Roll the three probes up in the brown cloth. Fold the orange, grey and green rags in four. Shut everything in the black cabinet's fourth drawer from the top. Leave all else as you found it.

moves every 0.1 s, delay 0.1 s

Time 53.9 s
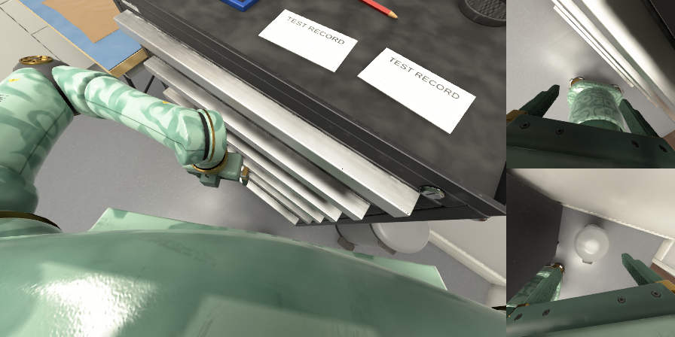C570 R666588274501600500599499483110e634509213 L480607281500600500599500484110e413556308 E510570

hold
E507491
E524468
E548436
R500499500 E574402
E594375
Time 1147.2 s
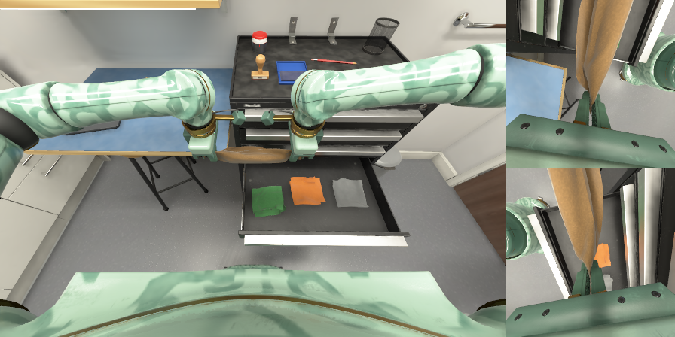C558 R530599321500600509501491600005e597526298 L471599321500600509499509400007e402543297 E500558

B500495500
B500495500
B500495500
B500495500
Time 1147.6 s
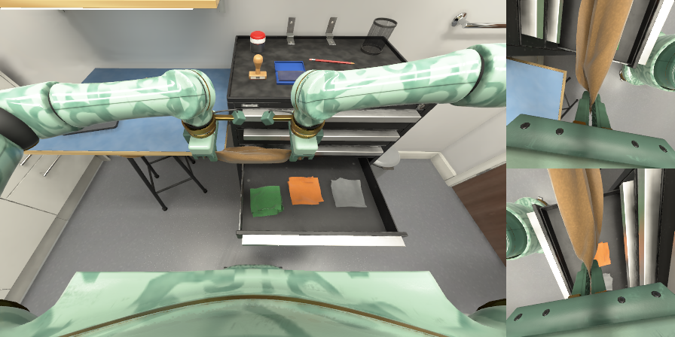C558 R530599321500600509501491600005e597526298 L471599321500600509499509400007e402543297 E500558

B500496500
B500496500
B500496500
B500497500
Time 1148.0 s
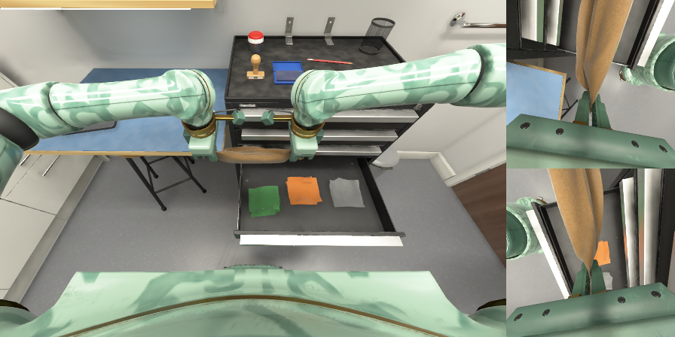C558 R530599321501600509501491600005e597526298 L471599321500600509499509400007e402543297 E500558

B500497500
hold
B500498500
B500498500
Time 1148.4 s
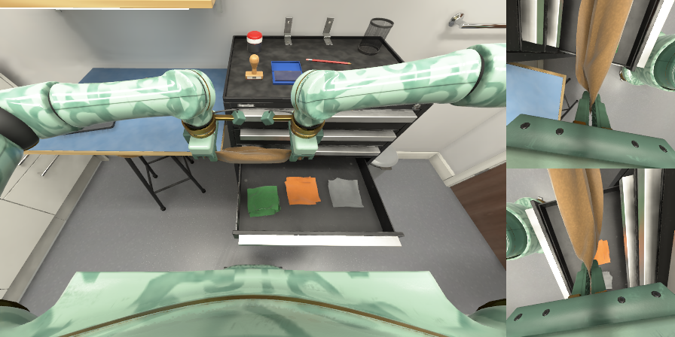C558 R530599321500600509501491600005e597526298 L471599321500600509499509400007e402543297 E500558

hold
B500499500
hold
B500499500
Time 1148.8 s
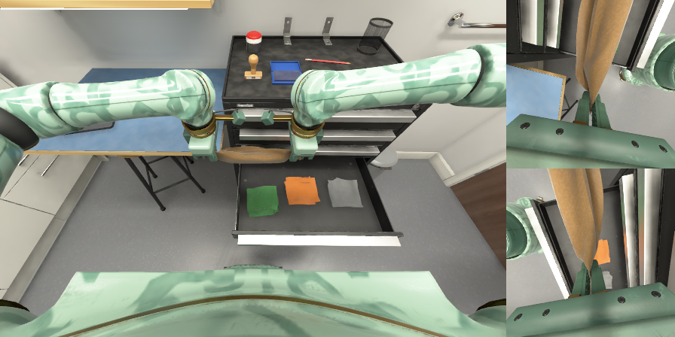C558 R530599321501600509501491600005e597526298 L471599321500600509499509400007e402543297 E500558

hold
B500497500
B500494500
B500492500
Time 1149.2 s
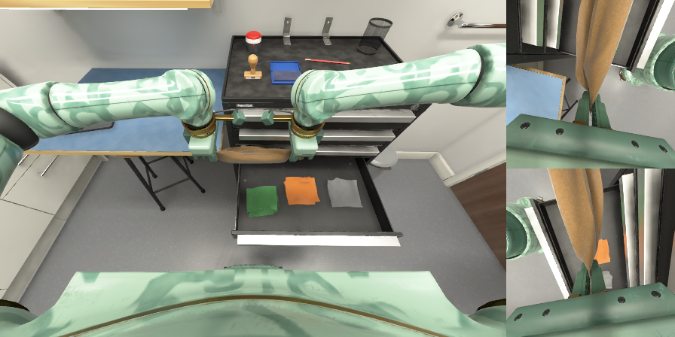C558 R530599321501600509501491600005e597526298 L472599321500600509499509400007e402543297 E500558

B500493499
B501494500
hold
hold
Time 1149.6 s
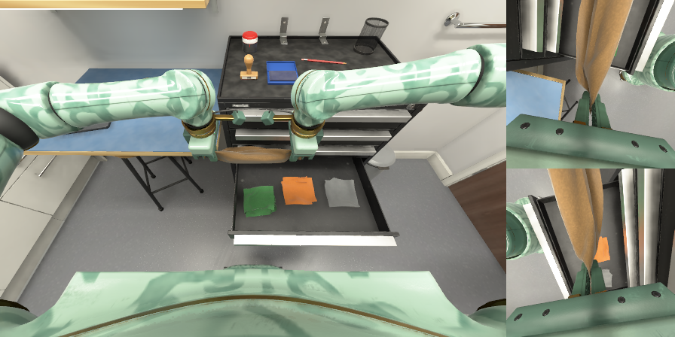C558 R530599321500600509501491600005e597526298 L471599321500600509499509400007e402543297 E500558

hold
B500499500
hold
B500498500
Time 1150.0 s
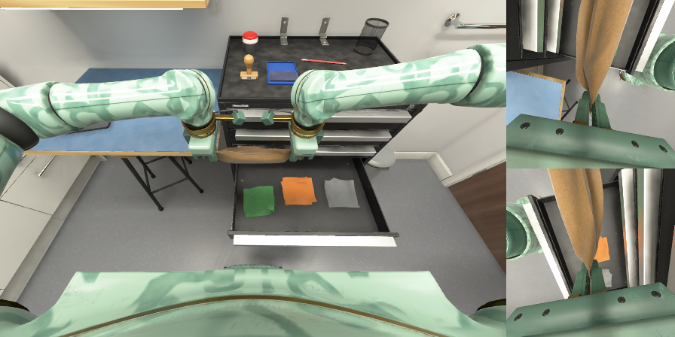C558 R530599321501600509501491600005e597526298 L472599321500600509499509400007e402543297 E500558

hold
B500498500
B500497499
B500497500
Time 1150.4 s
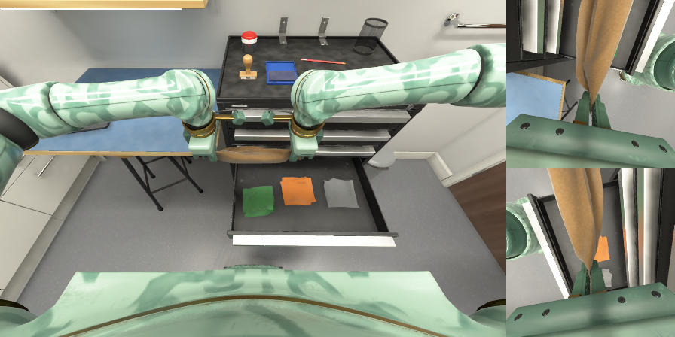C558 R530599321501600509501491600005e597526298 L471599321500600509499509400007e402543297 E500558

B500497500
B500496500
B500496500
B500496500
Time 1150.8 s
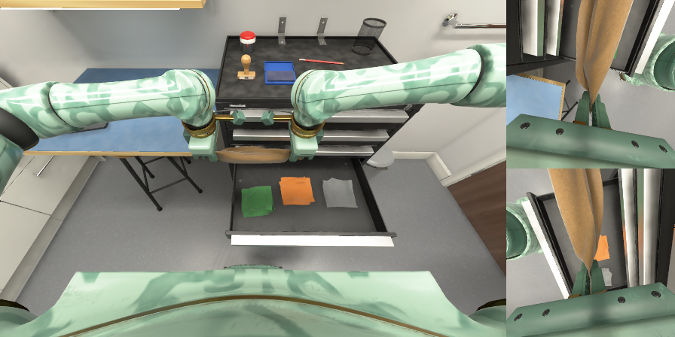C558 R530599321501600509501491600005e597526298 L472599321500600509499509400007e402543297 E500558

B500496500
B500495500
B500495500
B500495500
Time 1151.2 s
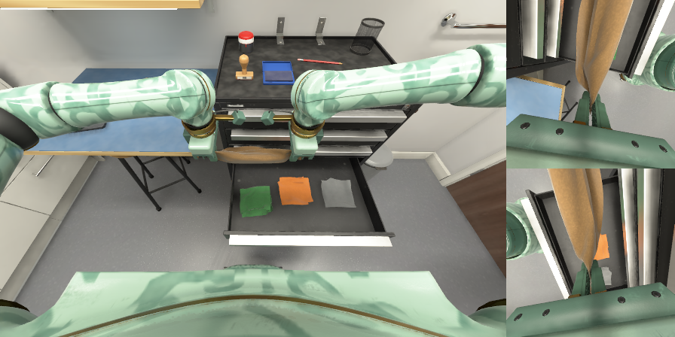C558 R530599321501600509501491600005e597526298 L472599321500600509499509400007e402543297 E500558

B500495500
B500495500
B500494500
B500494500
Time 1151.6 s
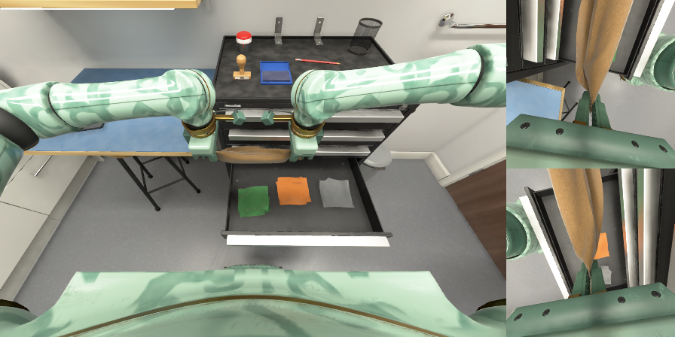C558 R530599321501600509501491600005e597526298 L471599321500600509499509400007e402543297 E500558

B500494500
B500495500
B500495500
B500494500
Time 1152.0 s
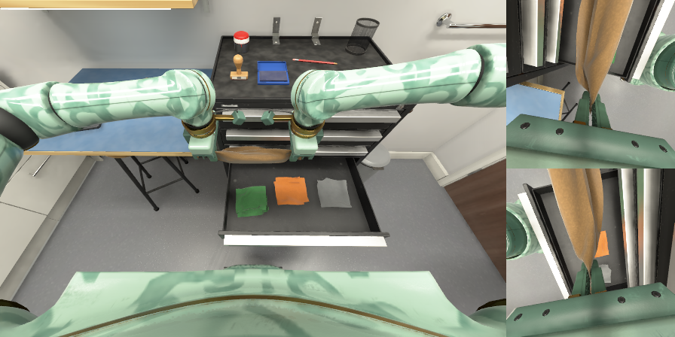C558 R530599321500600509501491600005e597526298 L471599321500600509499509400007e402543297 E500558

B500494500
B500495500
B500495500
B500495500
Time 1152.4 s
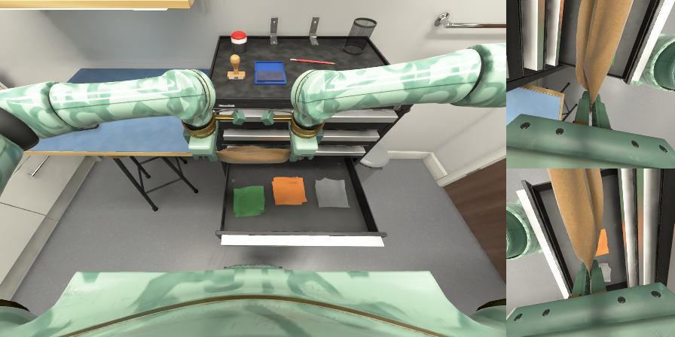C558 R530599321500600509501491600005e597526298 L471599321500600509499509400007e402543297 E500558

B500495500
B500495500
B500495500
B500495500
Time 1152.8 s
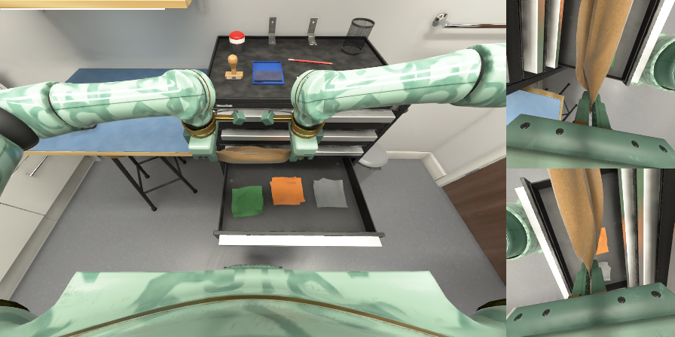C558 R530599321500600509501491600005e597526298 L471599321500600509499509400007e402543297 E500558

B500496500
B500496500
B500496500
B500496500
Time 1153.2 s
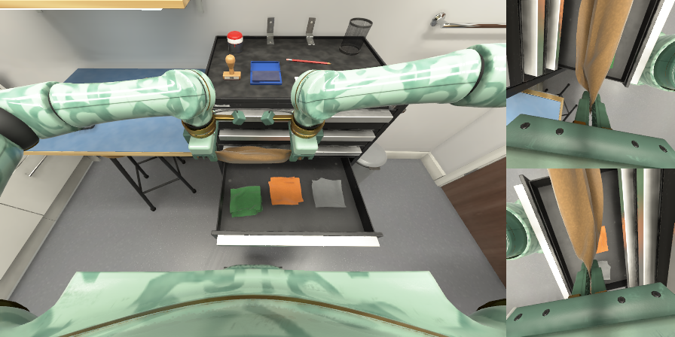C558 R530599321501600509501491600005e597526298 L471599321500600509499509400007e402543297 E500558

B500497500
B500498500
B500498500
B500498500
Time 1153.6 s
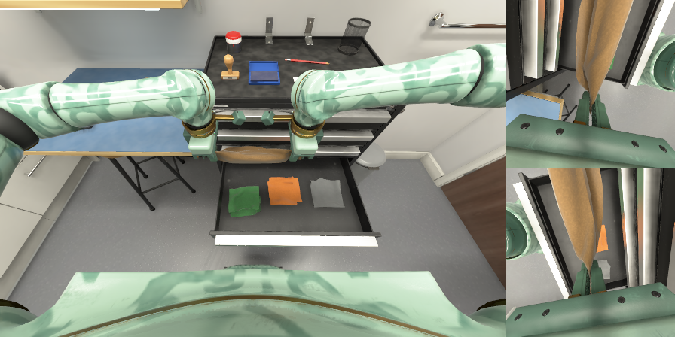C558 R530599321500600509501491600005e597526298 L471599321500600509499509400007e402543297 E500558

B500498500
hold
B500499500
hold
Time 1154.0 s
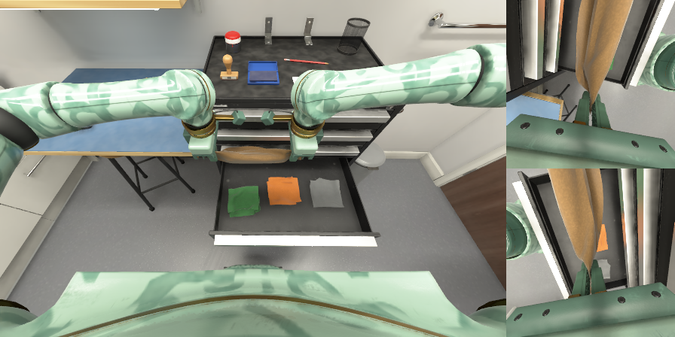C558 R530599321500600509501491600005e597526298 L471599321500600509499509400007e402543297 E500558

hold
B500498500
B500495500
B500493500
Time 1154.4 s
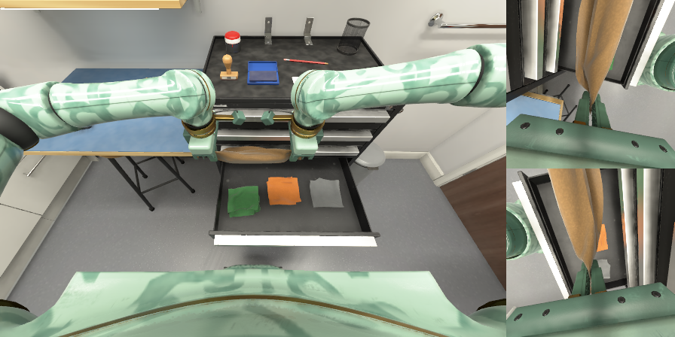C558 R530599321501600509501491600005e597526298 L472599321500600509499509400007e402543297 E500558

B500492500
B500493500
hold
hold
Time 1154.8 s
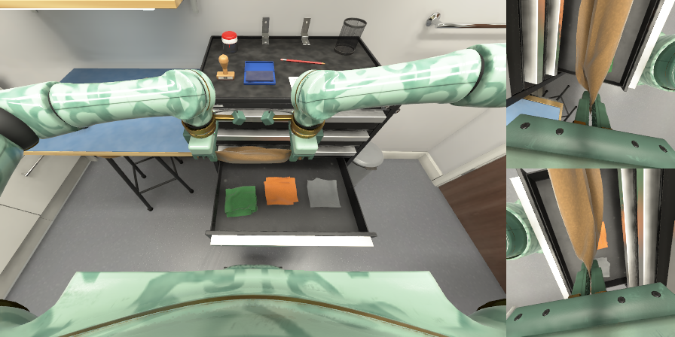C558 R530599321500600509501491600005e597526298 L471599321500600509499509400007e402543297 E500558

B500499500
hold
hold
B500499500
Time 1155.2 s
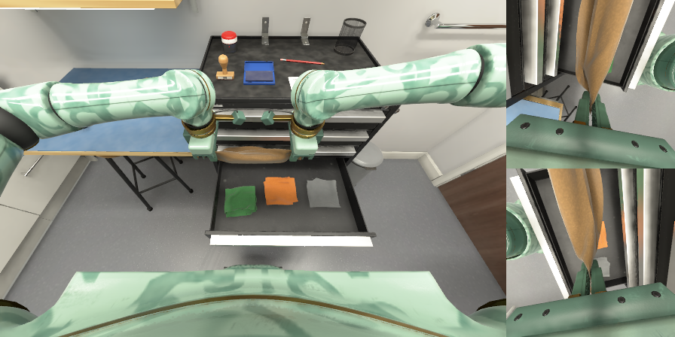C558 R530599321501600509501491600005e597526298 L471599321500600509499509400007e402543297 E500558

B500498500
B500497500
B501497500
B501497500
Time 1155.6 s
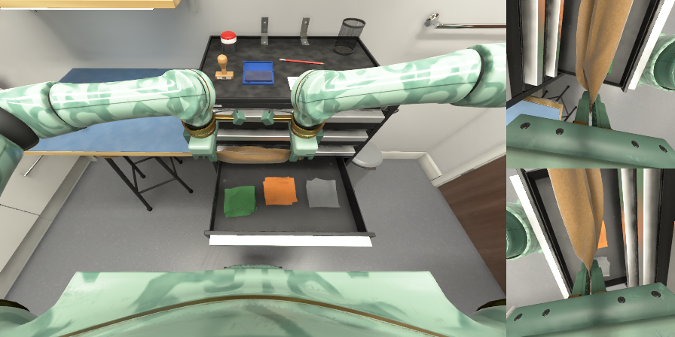C558 R530599321501600509501491600005e597526298 L471599321500600509499509400007e402543297 E500558

B500497500
B500497500
B500496500
B500496500
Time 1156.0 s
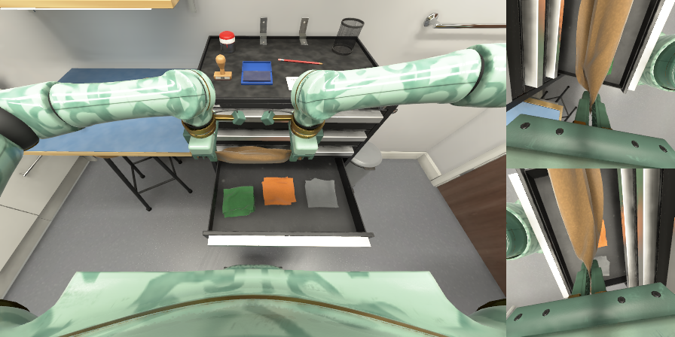C558 R530599321501600509501491600005e597526298 L471599321500600509499509400007e402543297 E500558

B500496500
B500495500
B500495500
B500495500
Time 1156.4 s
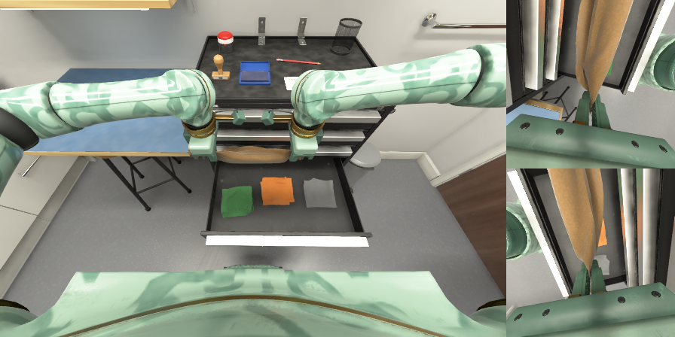C558 R530599321501600509501491600005e597526298 L472599321500600509499509400007e402543297 E500558

B500495500
B500495500
B500495499
B500494500
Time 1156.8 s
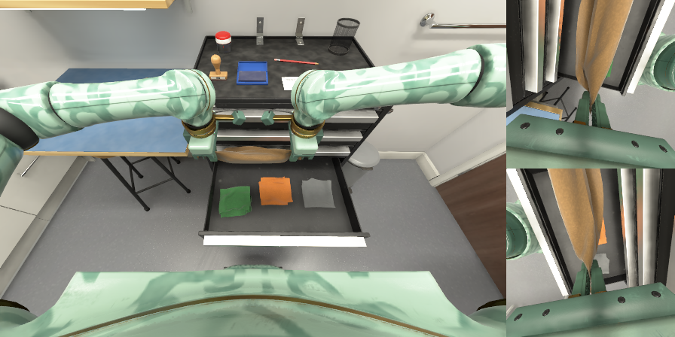C558 R530599321501600509501491600005e597526298 L471599321500600509499509400007e402543297 E500558

B500494500
B500494500
B500495500
B500495500
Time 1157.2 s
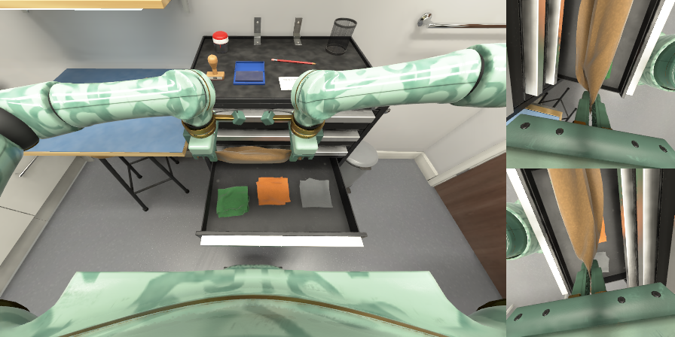C558 R530599321501600509501491600005e597526298 L471599321500600509499509400007e402543297 E500558

B500494500
B500494500
B500495500
B500495500
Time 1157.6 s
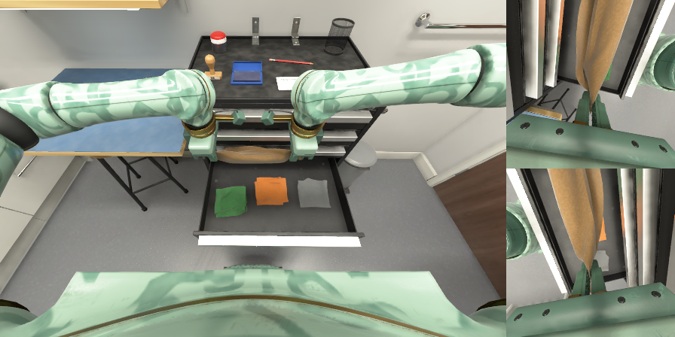C558 R530599321501600509501491600005e597526298 L471599321500600509499509400007e402543297 E500558

B500495500
B500495500
B500495500
B500495500
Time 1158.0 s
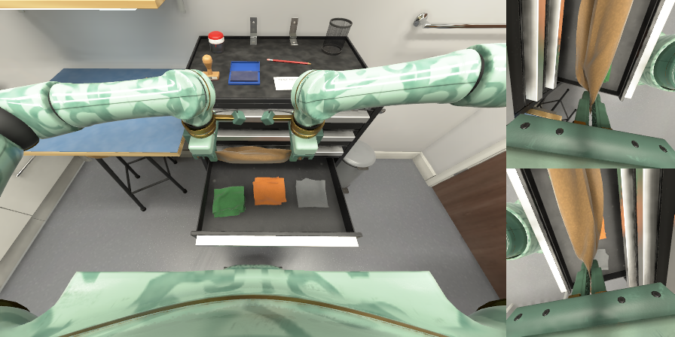C558 R530599321501600509501491600005e597526298 L471599321500600509499509400007e402543297 E500558

B500496500
B500496500
B500496500
B500496500
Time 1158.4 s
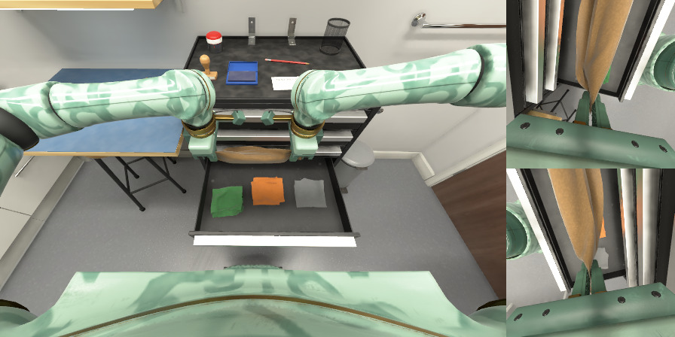C558 R530599321501600509501491600005e597526298 L471599321500600509499509400007e402543297 E500558

B500497500
B500497500
hold
B500498500
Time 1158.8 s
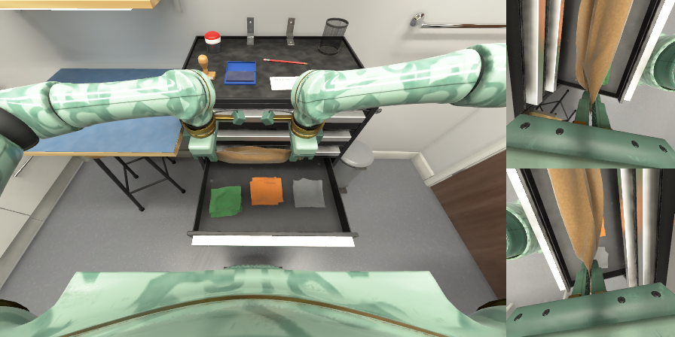C558 R530599321501600509501491600005e597526298 L471599321500600509499509400007e402543297 E500558

B500498500
B500498500
hold
hold
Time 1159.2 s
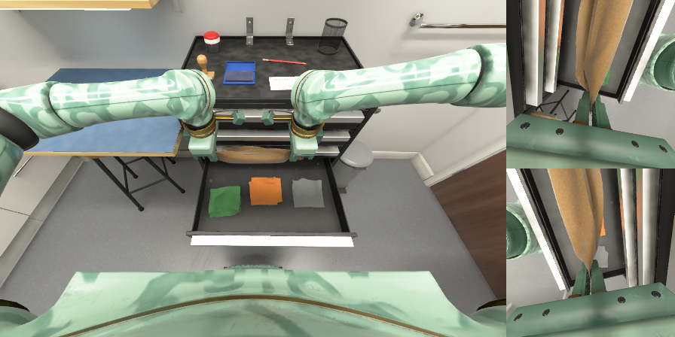C558 R530599321501600509501491600005e597526298 L471599321500600509499509400007e402543297 E500558

hold
B500498500
B500496500
B500494500
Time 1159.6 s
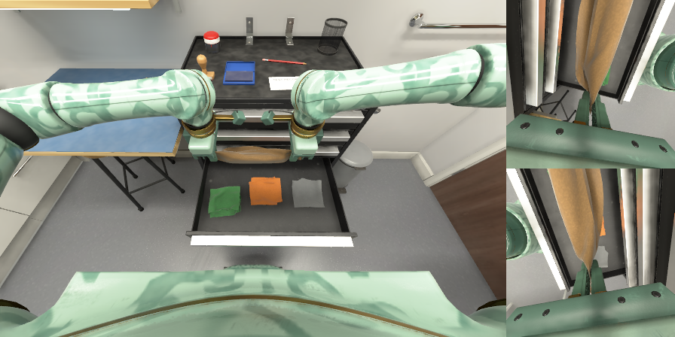C558 R530599321501600509501491600005e597526298 L472599321500600509499509400007e402543297 E500558

B500493500
B501493500
B501495500
hold
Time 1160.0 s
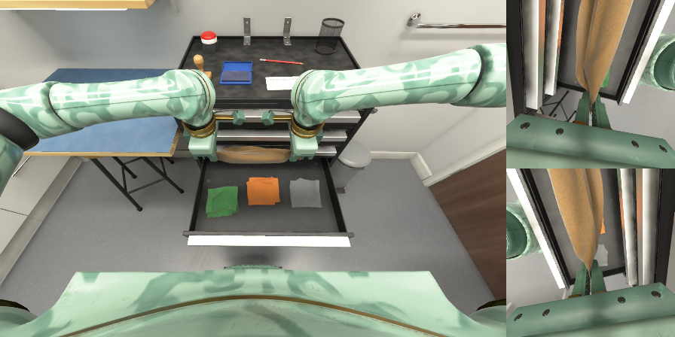C558 R530599321500600509501491600005e597526298 L471599321500600509499509400007e402543297 E500558

B500499500
hold
B500499500
B500498500
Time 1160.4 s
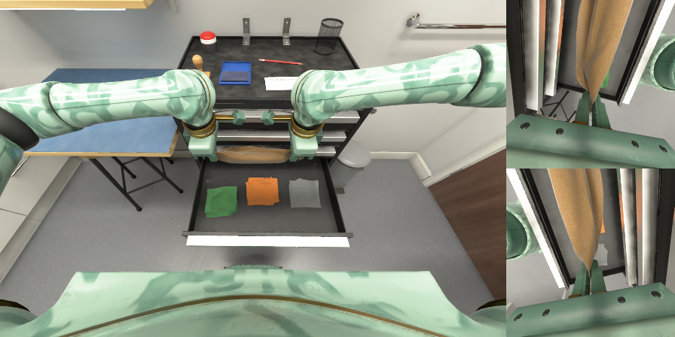C558 R530599321501600509501491600005e597526298 L471599321500600509499509400007e402543297 E500558

hold
B500498500
B500498500
B500497500
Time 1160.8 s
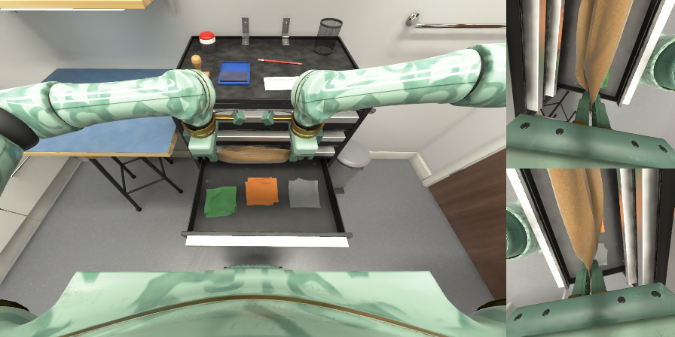C558 R530599321501600509501491600005e597526298 L471599321500600509499509400007e402543297 E500558

B500497500
B500496500
B500496500
B500496500
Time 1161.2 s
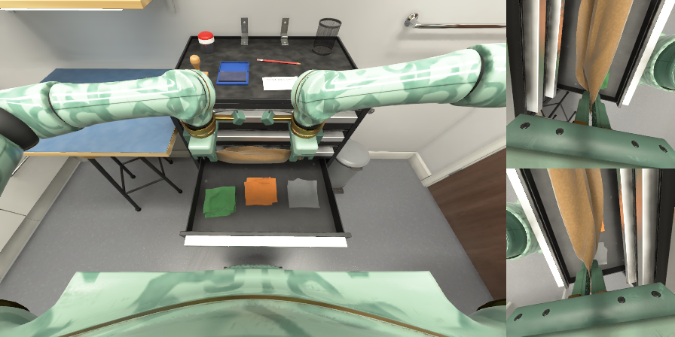C558 R530599321501600509501491600005e597526298 L471599321500600509499509400007e402543297 E500558

B500496500
B500496500
B500496500
B500495500
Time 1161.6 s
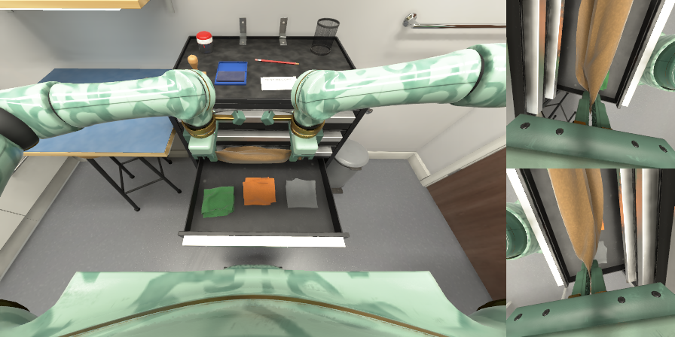C558 R530599321501600509501491600005e597526298 L471599321500600509499509400007e402543297 E500558

B500495500
B500495500
B500494500
B500494500
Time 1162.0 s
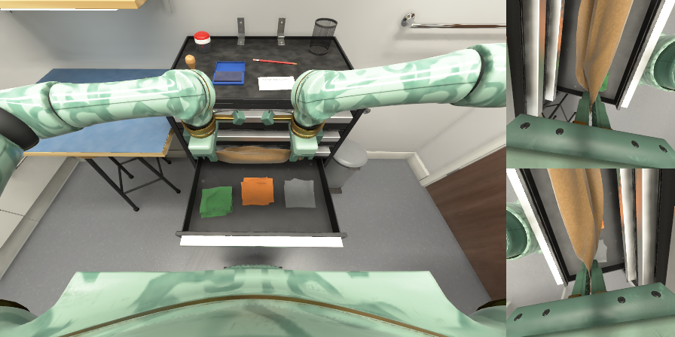C558 R530599321500600509501491600005e597526298 L471599321500600509499509400007e402543297 E500558

B500495500
B500495500
B500494500
B500494500
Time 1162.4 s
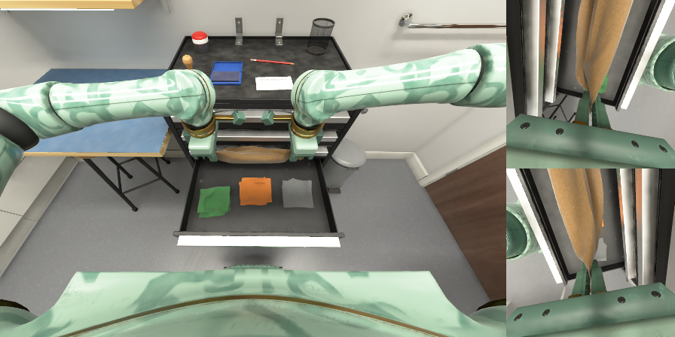C558 R530599321501600509501491600005e597526298 L471599321500600509499509400007e402543297 E500558

B500494500
B500495500
B500495500
B500495499
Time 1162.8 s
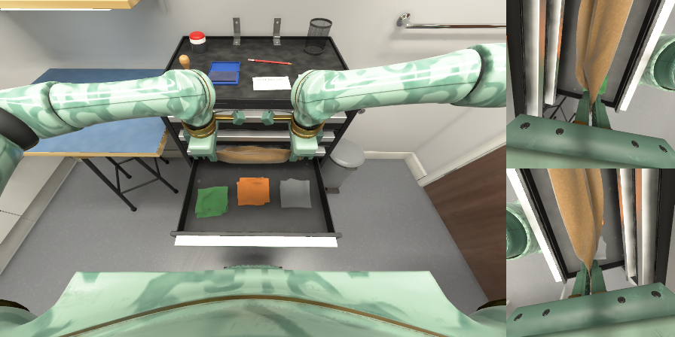C558 R530599321500600509501491600005e597526298 L471599321500600509499509400007e402543297 E500558

B500495500
B500495500
B500495500
B500495500
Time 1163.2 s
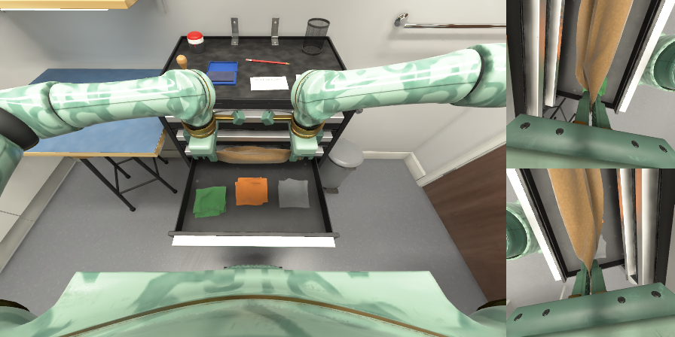C558 R530599321500600509501491600005e597526298 L471599321500600509499509400007e402543297 E500558

B500495500
B500496500
B500496500
B500496500
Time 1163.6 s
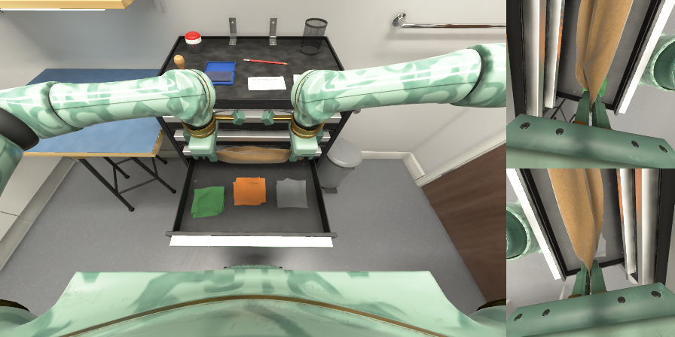C558 R530599321500600509501491600005e597526298 L471599321500600509499509400007e402543297 E500558

B500497500
B500497500
B500497500
B500497500
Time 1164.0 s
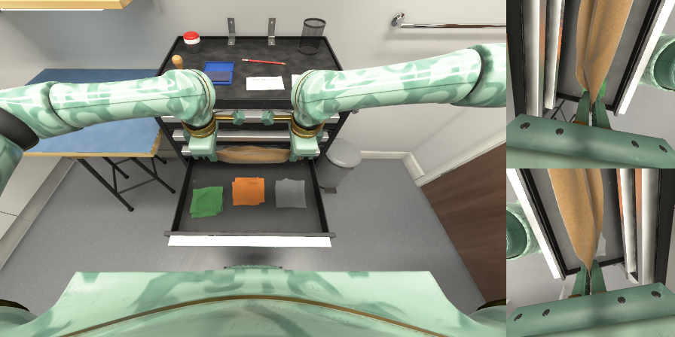C558 R530599321501600509501491600005e597526298 L471599321500600509499509400007e402543297 E500558

hold
B500499500
B500499500
hold
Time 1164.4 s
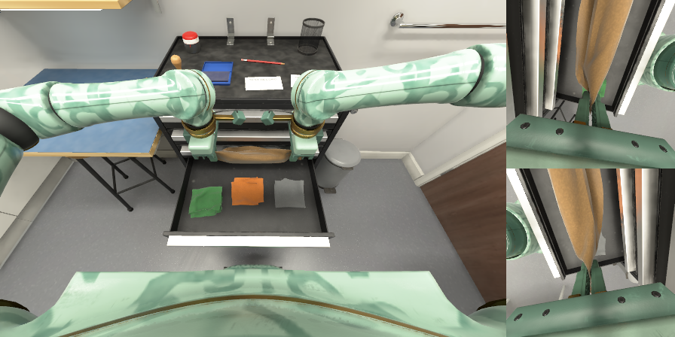C558 R530599321500600509501491600005e597526298 L471599321500600509499509400007e402543297 E500558

hold
B500499500
B500497500
B500495500
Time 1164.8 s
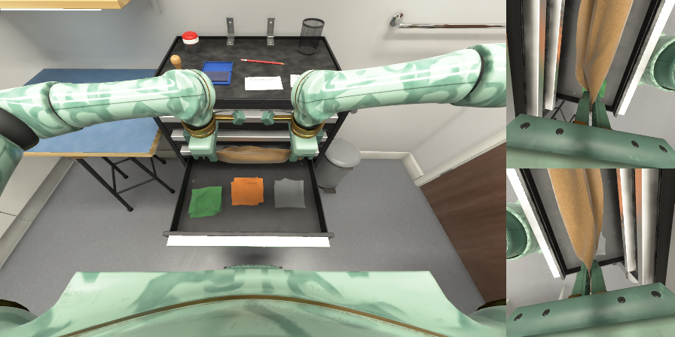C558 R530599321501600509501491600005e597526298 L471599321500600509499509400007e402543297 E500558

B500493500
B500493500
B500495500
hold
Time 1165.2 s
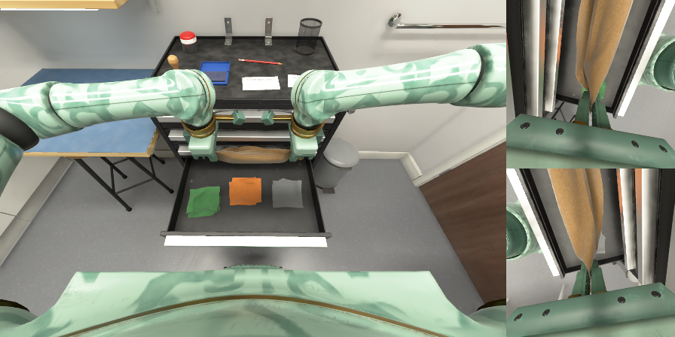C558 R530599321500600509501491600005e597526298 L471599321500600509499509400007e402543297 E500558

B500499500
hold
B500499500
B500498500
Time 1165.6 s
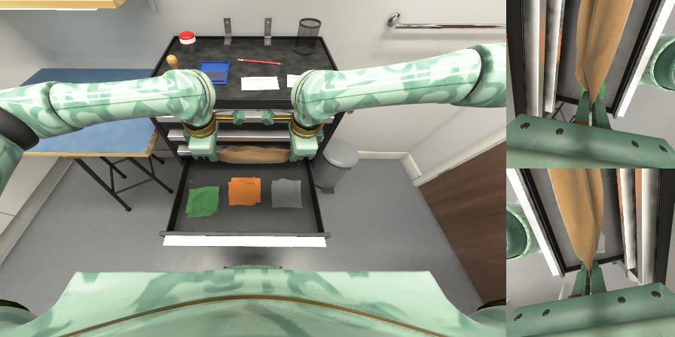C558 R530599321501600509501491600005e597526298 L471599321500600509499509400007e402543297 E500558

B500497500
hold
B501497500
B501497500
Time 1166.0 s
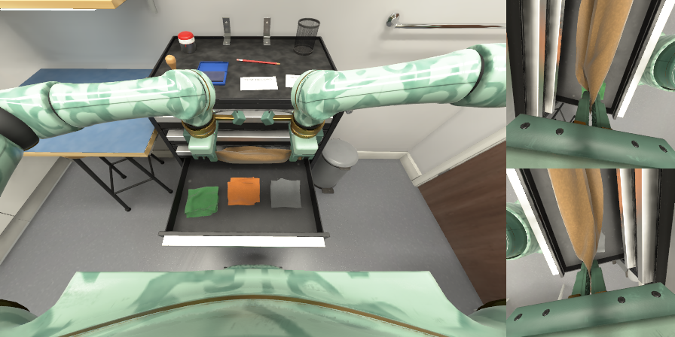C558 R530599321500600509501491600005e597526298 L471599321500600509499509400007e402543297 E500558

B500496500
B500496500
B500496500
B500496500
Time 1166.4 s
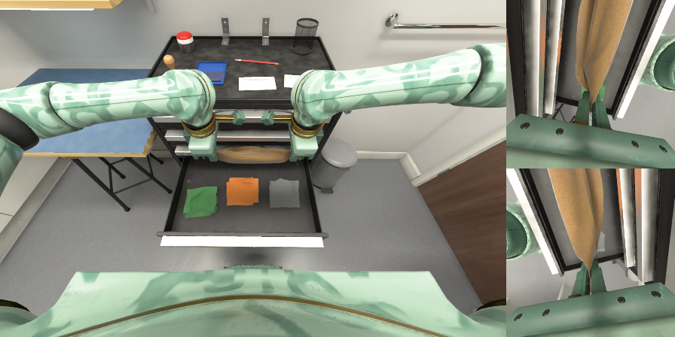C558 R530599321501600509501491600005e597526298 L471599321500600509499509400007e402543297 E500558

B500495500
B500495500
B500495500
B500494500
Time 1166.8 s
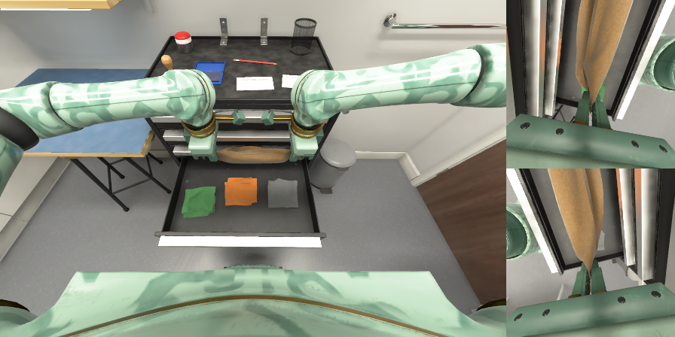C558 R530599321501600509501491600005e597526298 L471599321500600509499509400007e402543297 E500558

B500494500
B500495500
B500495500
B500494500
